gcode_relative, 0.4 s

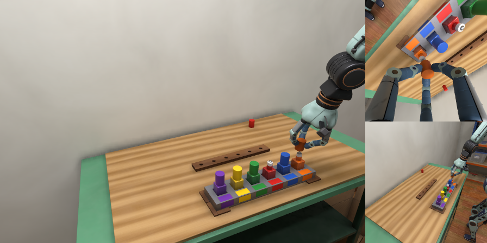R 374 212 989, 31 6 -95, 89 34 32, 20, tips 0 -17 146, 18 10 146, -14 9 146. Base. Camera -117 758 1376, 87 -27 -42, -32 -94 -6

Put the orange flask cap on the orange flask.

G91 G1 X-0.3 Y-0.9 Z-1.5 A0.0 B1.9 C0.0 S5.6
